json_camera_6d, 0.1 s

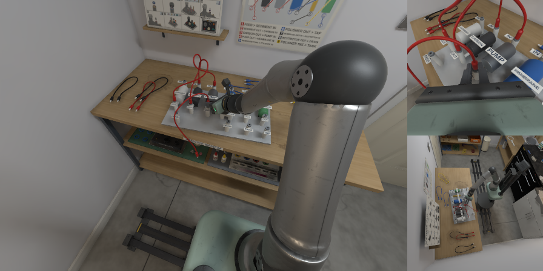R 30 -154 761, -56 -18 81, 75 -53 40, 14. Base. Camera 1423, 0 -59 -80
{"arm": {"position": [0.030, -0.154, 0.761], "rotation": [-0.357, -0.831, -0.427, 0.747, -0.528, 0.404], "gripper": 0.014}, "base": [0.000, 0.000, 0.000]}

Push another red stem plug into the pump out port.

{"arm": {"position": [0.030, -0.149, 0.767], "rotation": [-0.359, -0.833, -0.422, 0.747, -0.527, 0.405], "gripper": 0.001}, "base": [0.000, 0.000, 0.000]}
